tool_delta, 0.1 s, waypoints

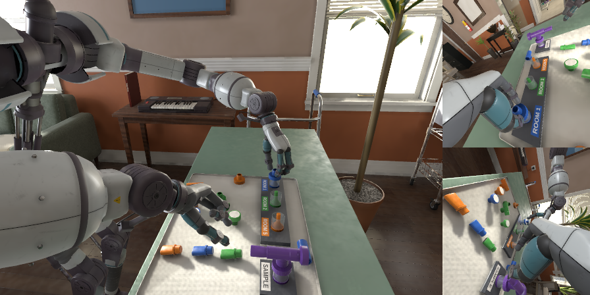R -5 444 481, 64 77 -10, 15 0 99, 24, tips 21 27 153, 22 89 155, 9 54 93. L 186 492 841, 0 100 1, -51 -1 86, 29, tips 21 -33 153, 30 -82 155, 6 -83 154. Base. Camera 592, -1 43 90, 100 3 0

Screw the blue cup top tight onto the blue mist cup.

R500500500501501501499t500500500i500499500m500500500 L501498501501500481501t500500499i500500500m500500500 B500500500
